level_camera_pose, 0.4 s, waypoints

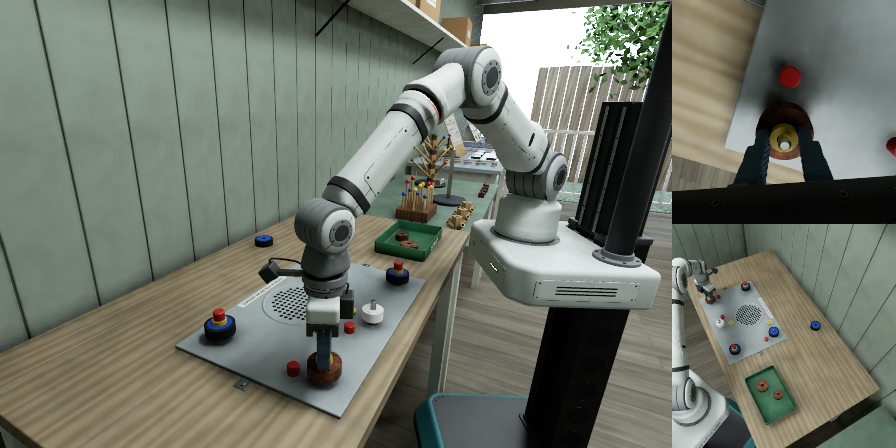R -12 399 508, 0 100 1, 3 -1 100, 27. Base. Camera 448, 1 32 95, 100 -2 0
R497600377500600501503499600027 B500500500

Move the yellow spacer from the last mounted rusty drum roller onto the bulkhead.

R497597377500600500503500600013
